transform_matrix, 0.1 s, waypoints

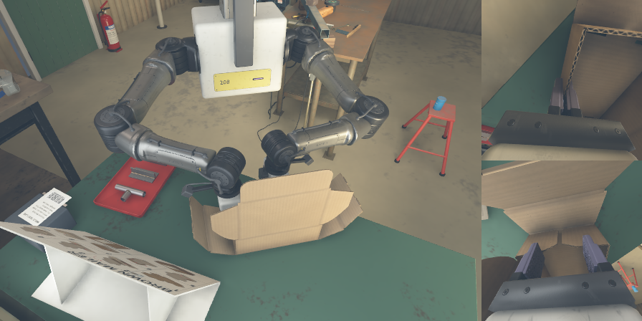R 583 -132 922, 0 0 -100, -100 -2 0, 67. L 508 16 893, 0 0 -100, 100 1 0, 3. Base. Camera 1081 -188 1605, -71 13 -70, 18 98 -1
right matrix: 0.020 -1.000 0.001 0.583 -1.000 -0.020 0.002 -0.132 -0.002 -0.001 -1.000 0.922; gripper: 0.067
left matrix: -0.014 1.000 -0.004 0.508 1.000 0.014 0.000 0.016 0.000 -0.004 -1.000 0.893; gripper: 0.003
base: 0.000 0.000 0.000

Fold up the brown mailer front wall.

right matrix: 0.017 -1.000 0.005 0.583 -1.000 -0.017 0.005 -0.132 -0.005 -0.005 -1.000 0.917; gripper: 0.066
left matrix: -0.011 1.000 -0.001 0.508 1.000 0.011 0.001 0.017 0.001 -0.001 -1.000 0.891; gripper: 0.043
base: 0.000 0.000 0.001
